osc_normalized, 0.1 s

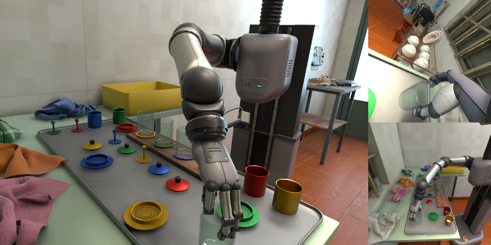R 616 155 83, 0 0 -100, 66 75 0, 57, tips 12 5 105, 20 74 105, 5 74 105, -8 34 55. Base. Camera 910 288 327, -78 -55 -30, -59 81 6

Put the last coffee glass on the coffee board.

[0.000, 0.000, -0.002, 0.000, 0.000, 0.000, 0.04, 0.003, 0.016, -0.001, 0.000, 0.000, 0.000, 0.000, 0.000, 0.000, 0.000, 0.000, 0.000, 0.000, 0.000, 0.000]
